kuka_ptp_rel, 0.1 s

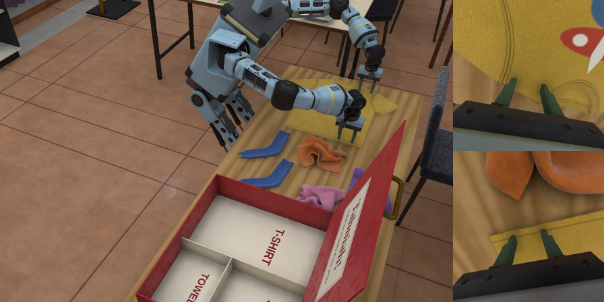R joints 114 28 -97 68 90 -79 -49, 626 -206 815, 0 1 -100, -100 0 0, 49. L joints 129 25 -126 70 -69 64 -53, 621 221 814, 0 0 -100, -100 0 0, 49. Torso joints 377. Base. Camera 783 -1744 2056, -32 67 -67, 90 44 0

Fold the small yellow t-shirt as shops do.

L: PTP_REL {A1 -0.11, A2 -0.03, A3 0.00, A4 -0.08, A5 -0.03, A6 -0.07, A7 -0.03}
